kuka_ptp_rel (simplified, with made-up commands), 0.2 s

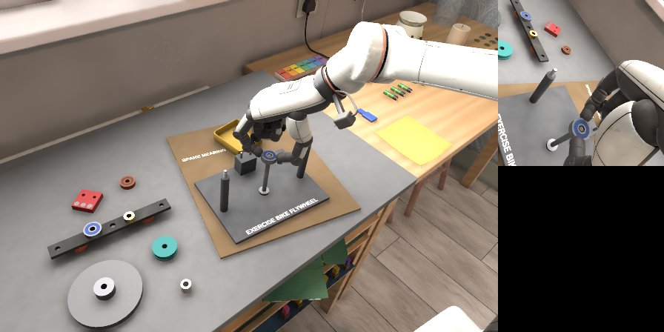R joints -6 -5 112 15 52 -64, 567 139 113, 0 0 -100, 76 65 0, 14, tips 25 42 155, 25 91 156, 9 64 89, -14 60 80, -31 59 73. Torso joints 291. Base. Camera 125 488 641, 59 -40 -70, -50 -86 7

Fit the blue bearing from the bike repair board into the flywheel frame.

PTP_REL {A1 0.23, A2 0.09, A3 -0.27, A4 0.23, A5 0.60, A6 -0.99}
GRIP(16.2)
SET_thumb({thumb_x -0.1, thumb_y -3.6, thumb_z -0.5})
SET_index({index_x -0.2, index_y 2.1, index_z 0.2})
